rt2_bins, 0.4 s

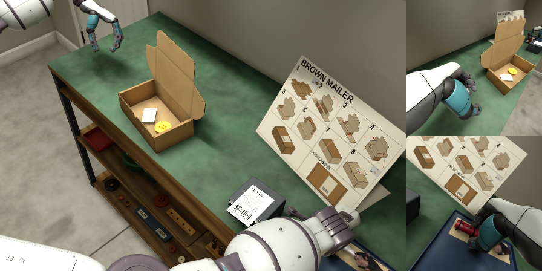R 872 -683 867, 6 -1 -100, 100 0 6, 25, tips 21 34 153, 30 79 154, 6 80 154. L 837 316 997, -38 -35 -85, -86 48 18, 37, tips 21 -29 153, 30 -87 154, 6 -87 154. Base. Camera 243 -848 1866, 46 50 -73, 73 -69 -1

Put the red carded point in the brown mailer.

0 124 133 175 128 128 128 247 128 128 128 128 127 128 128 127 128 128 128 128 128 128 128 175 128 128 128 128 128 128 128 128 128 128 128 128
